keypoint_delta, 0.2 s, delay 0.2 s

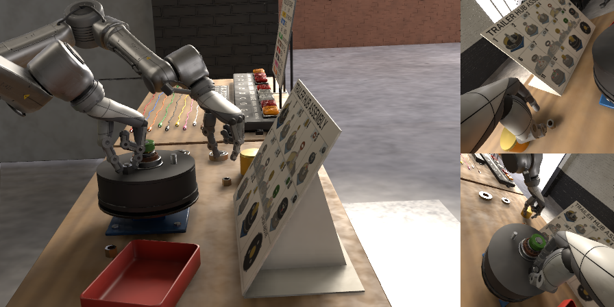R -217 348 1060, 0 100 0, 87 0 49, 6, tips 16 35 133, 17 66 135, 7 49 68, -11 46 60. L -30 408 1292, 0 100 -1, -87 0 50, 17, tips 15 -27 134, 16 -74 135, 7 -47 80, -11 -43 71. Base. Camera 487, -1 30 95, 100 4 0

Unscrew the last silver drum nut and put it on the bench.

R500500500497499498505499502t500499500i500501500m500499500r500500500 L500500500496500502504500498t500500500i500500500m500500500r500500500 B500500500
